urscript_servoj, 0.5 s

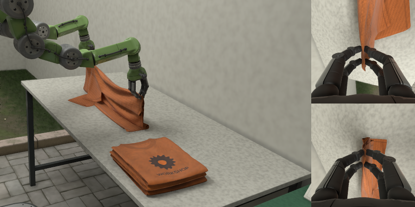R joints -2 16 42 44 146 106 -34, 661 -181 185, 25 0 -97, -97 -3 -25, 0, tips 18 -4 147, 18 13 147, -18 8 148, -18 -8 148. L joints 23 18 50 33 39 -105 12, 632 402 202, 25 0 -97, -97 -3 -25, 0, tips 19 7 147, 18 -9 147, -18 -8 147, -18 9 147. Torso joints 833. Base. Camera -218 -1695 775, 51 79 -34, 85 -51 8
servoj([-0.0294, 0.2787, 0.7368, 0.7742, 2.5491, 1.8552, -0.5917]) # right
rq_move(255) # right
set_thumb([0.018, -0.004, 0.147]) # right
set_index([0.018, 0.013, 0.147]) # right
set_middle([-0.018, 0.008, 0.148]) # right
set_ring([-0.018, -0.008, 0.148]) # right
servoj([0.3969, 0.3079, 0.8735, 0.5702, 0.6754, -1.8347, 0.2147]) # left
rq_move(254) # left
set_thumb([0.019, 0.007, 0.147]) # left
set_index([0.018, -0.009, 0.147]) # left
set_middle([-0.018, -0.008, 0.147]) # left
set_ring([-0.018, 0.009, 0.147]) # left
set_torso([0.833])
set_base([0.000, 0.000, 0.0000])

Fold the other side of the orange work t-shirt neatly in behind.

servoj([-0.0359, 0.2459, 0.8165, 0.8300, 2.5109, 1.9271, -0.5897]) # right
set_thumb([0.018, 0.024, 0.130]) # right
set_index([0.018, -0.026, 0.123]) # right
set_middle([-0.018, -0.032, 0.120]) # right
set_ring([-0.018, 0.030, 0.122]) # right
servoj([0.3931, 0.4357, 0.8162, 0.5220, 0.6816, -1.7961, 0.1801]) # left
rq_move(255) # left
set_thumb([0.018, -0.020, 0.131]) # left
set_index([0.018, 0.029, 0.122]) # left
set_middle([-0.018, 0.028, 0.122]) # left
set_ring([-0.018, -0.028, 0.122]) # left
